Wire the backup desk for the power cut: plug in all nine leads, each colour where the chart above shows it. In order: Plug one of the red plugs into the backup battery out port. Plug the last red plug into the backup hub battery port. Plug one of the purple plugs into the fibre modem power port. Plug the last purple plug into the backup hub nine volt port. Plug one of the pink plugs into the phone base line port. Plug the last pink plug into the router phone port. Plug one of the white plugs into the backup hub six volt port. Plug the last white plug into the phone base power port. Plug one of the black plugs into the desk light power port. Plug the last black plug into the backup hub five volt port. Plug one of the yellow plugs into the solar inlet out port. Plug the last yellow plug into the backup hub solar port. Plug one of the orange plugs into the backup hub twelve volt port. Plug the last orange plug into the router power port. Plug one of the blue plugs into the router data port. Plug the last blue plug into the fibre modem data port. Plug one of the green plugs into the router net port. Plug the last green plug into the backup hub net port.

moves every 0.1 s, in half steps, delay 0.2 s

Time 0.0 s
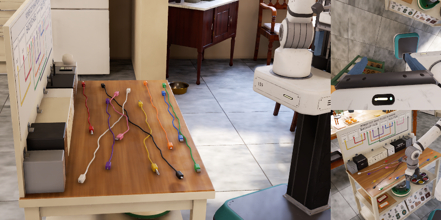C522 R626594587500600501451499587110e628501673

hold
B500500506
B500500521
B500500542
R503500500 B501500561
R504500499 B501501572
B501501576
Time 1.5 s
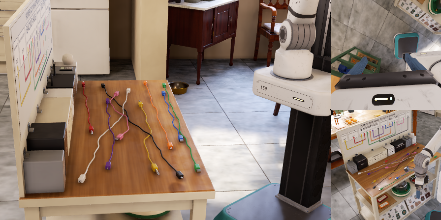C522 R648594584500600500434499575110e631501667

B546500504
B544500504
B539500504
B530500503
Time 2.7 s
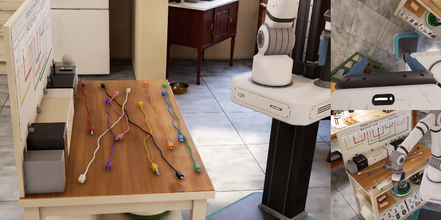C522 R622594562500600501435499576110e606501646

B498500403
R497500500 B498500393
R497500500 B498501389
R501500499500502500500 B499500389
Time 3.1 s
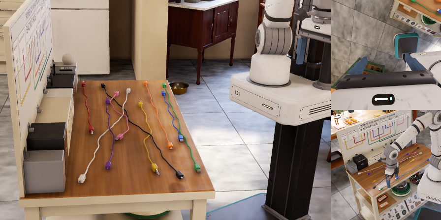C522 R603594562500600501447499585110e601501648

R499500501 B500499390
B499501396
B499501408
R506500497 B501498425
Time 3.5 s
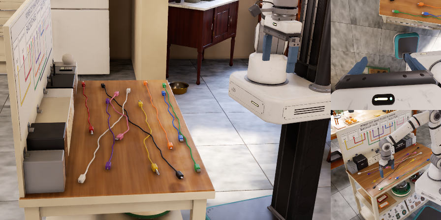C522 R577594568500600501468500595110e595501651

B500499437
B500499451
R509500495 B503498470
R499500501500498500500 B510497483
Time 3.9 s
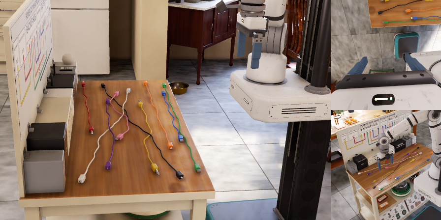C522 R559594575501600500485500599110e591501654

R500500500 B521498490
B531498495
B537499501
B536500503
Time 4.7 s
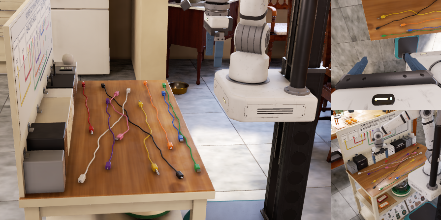C522 R536594576500600501490499599110e572501654

hold
hold
hold
hold
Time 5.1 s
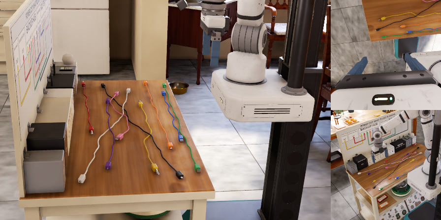C522 R535594576500600501489499599110e570501654

B500500500
R500506500
R500516500e500516500
R500528500e501532501
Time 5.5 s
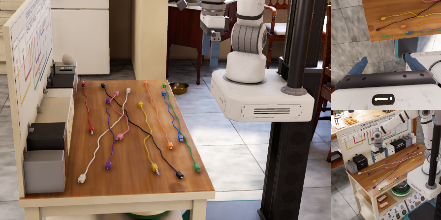C522 R534594576500600501489499599110e570501654

R500538500e501542501
R500548500e499542499
R500552500e499542496
R500548500e499542499
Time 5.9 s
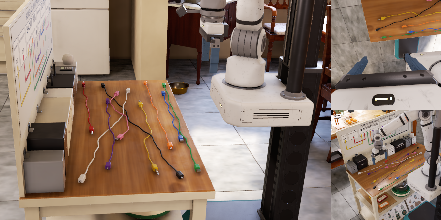C522 R534600576500600501489499599110e570506654

R500542500e500542500
R500540500e500542500
R500542500e500542500
R500540500e501542501
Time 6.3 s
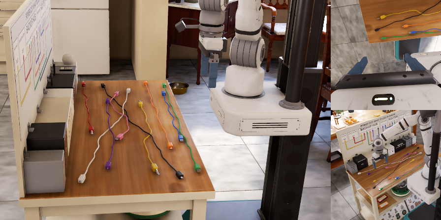C522 R534610576500600501489499599110e569515653

R500540500e501542501
R500540500e500542500
R500542500e500542500
R500542500e500542500
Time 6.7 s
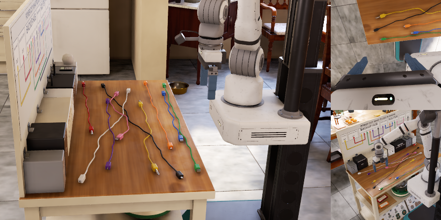C522 R534619575500600501489499599110e569524653

R500542500e500542500
R500540500e501542501
R500542500e500542500
R500538500e501542501
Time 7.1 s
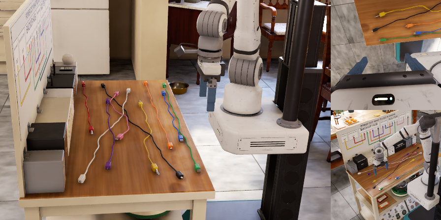C522 R534628575500600501489499599110e569533653

R500532500e501542504
R500518500e503530506
hold
hold
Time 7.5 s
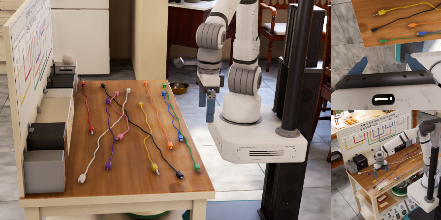C522 R534636575500600501489499599110e569542654

hold
hold
hold
R493504507500496500460
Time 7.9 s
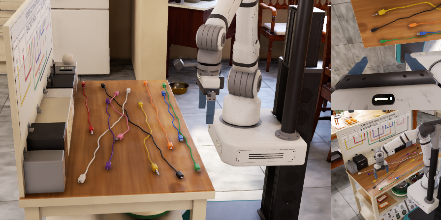C522 R534637575500600501489500599110e570544654

R481506515500490503460
R463510525500482503460
R449514533498474504460
R435518542500468506460
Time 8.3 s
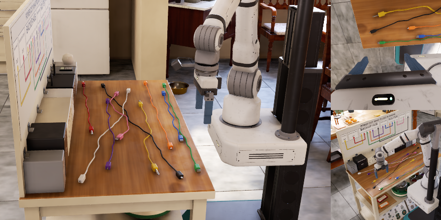C522 R532638577499600500484499599101e569543654

R427520547498464507460
R424522550498462507460
R424522550498460507460
R424520550498460507460
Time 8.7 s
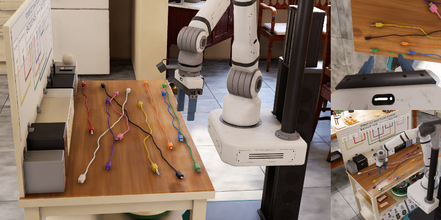C522 R518642586496600498461500592070e567543657

R424520550495460507460
R422522551495462507465
R422522551495462507500
R424522550497460505500
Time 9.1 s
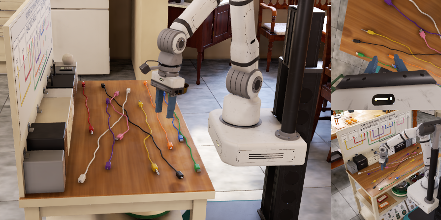C522 R502646597493600494436500577043e564543659

R424522550497460505500
R424520550496462504500
R424522550496462504500
R422522551494460505500
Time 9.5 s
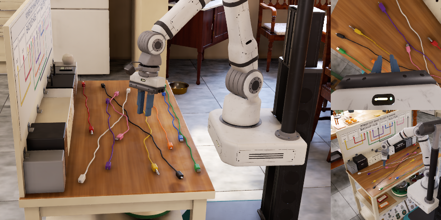C522 R486651608493599488417500556022e557545659

R424520550494460505500
R425520551496460504500
R424520550494460503500
R422520551494460503500
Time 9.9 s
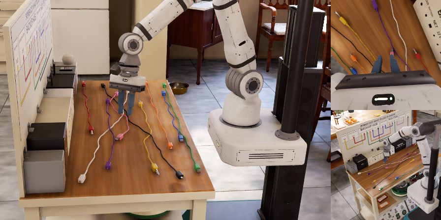C522 R469655618494598482405500530022e546547660

R424520550496462501500
R427524547496466501500
R431530546496470501500
R440534541496476501500
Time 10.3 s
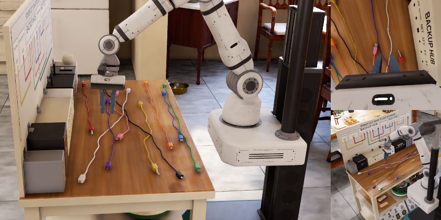C522 R453659629500597477400500502022e532553662

R453532531497484500500
R468526521
R481516515
R491508505
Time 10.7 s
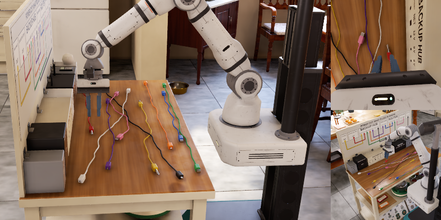C522 R442666637504597474401501486022e519561665

hold
hold
hold
hold
hold
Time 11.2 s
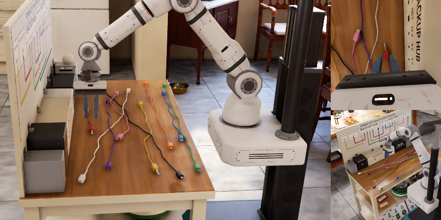C522 R440668638504597474401500486022e516563665

R500516500500496500500
R499534499500490500500
R499548499500488500500
R497548497500490500500
R499538499
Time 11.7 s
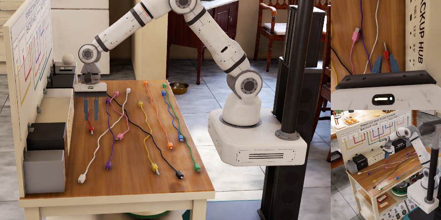C522 R440671638505597474401500483022e515565665

R500524497
R501510499
hold
hold
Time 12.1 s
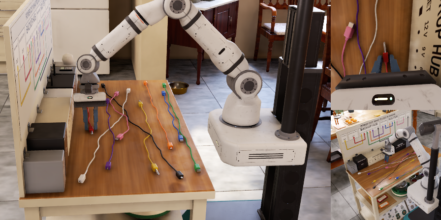C522 R439680637506597475402500479022e511569664

R500500500500500500478
hold
hold
hold
hold
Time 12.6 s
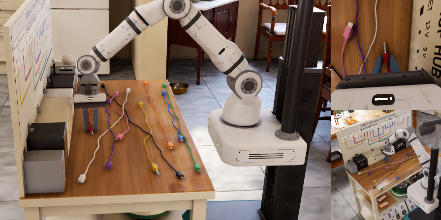C522 R439680637506597475402500479016e511569664

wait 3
R501492499
R502484496500504500500
R502472485500512500500
R503464473500520500500
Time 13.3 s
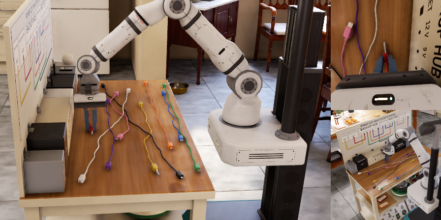C522 R439680637506597475402500479014e511569664

R505462461500530500500
R505466455499536501500
R507466451499538501500
R507466451499540499500
